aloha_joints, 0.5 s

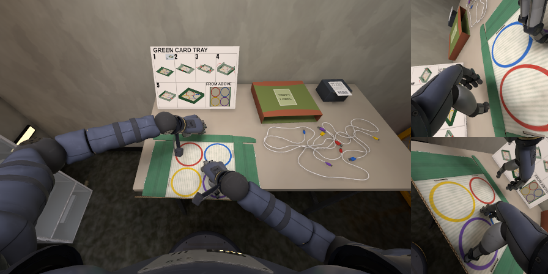R joints 7 23 -53 121 0 -75 34, 367 -19 825, 0 0 -100, 90 43 -1, 96, tips 15 -12 123, 21 106 124, 4 107 125, -13 106 122, -27 102 104. L joints 58 33 -85 93 43 -40 -8, 573 55 860, 38 14 -91, -32 95 1, 45, tips 15 -17 125, 21 -77 125, 4 -77 126, -12 -78 121, -28 -80 109. Torso joints 761. Base. Head 0 54. Camera 123 0 1463, 58 0 -81, 0 -100 0
[1.015, 0.573, -1.476, 1.617, 0.747, -0.699, -0.132, 0.47, 0.015, -0.017, 0.125, 0.021, -0.077, 0.125, 0.004, -0.077, 0.126, -0.012, -0.078, 0.121, -0.028, -0.080, 0.109, 0.130, 0.394, -0.933, 2.107, -0.005, -1.310, 0.595, 1.00, 0.015, -0.012, 0.123, 0.021, 0.106, 0.124, 0.004, 0.107, 0.125, -0.013, 0.106, 0.122, -0.027, 0.102, 0.104, 0.761, 0.000, 0.000, 0.000, 0.000, 0.948]

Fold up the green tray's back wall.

[1.019, 0.461, -1.410, 1.511, 0.777, -0.890, 0.077, 0.47, 0.015, -0.016, 0.125, 0.021, -0.077, 0.125, 0.004, -0.077, 0.126, -0.012, -0.078, 0.121, -0.027, -0.080, 0.110, 0.104, 0.411, -0.936, 2.110, -0.044, -1.251, 0.611, 1.00, 0.015, -0.012, 0.123, 0.021, 0.106, 0.125, 0.004, 0.106, 0.125, -0.013, 0.107, 0.122, -0.028, 0.105, 0.102, 0.761, 0.000, 0.000, 0.000, 0.001, 0.948]
